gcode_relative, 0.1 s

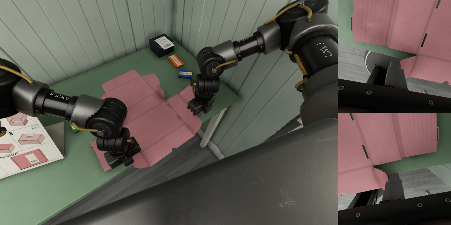R 426 -282 62, 1 -2 -100, 27 -96 2, 0. L 331 63 60, 0 2 -100, 27 -96 -2, 0. Base. Head -20 58. Camera 112 -23 688, 50 -18 -85, -35 -94 0

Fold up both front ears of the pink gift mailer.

T1 G91 G1 X-5.3 Y17.5 Z-2.6
T2 G91 G1 X5.4 Y-17.8 Z-1.2
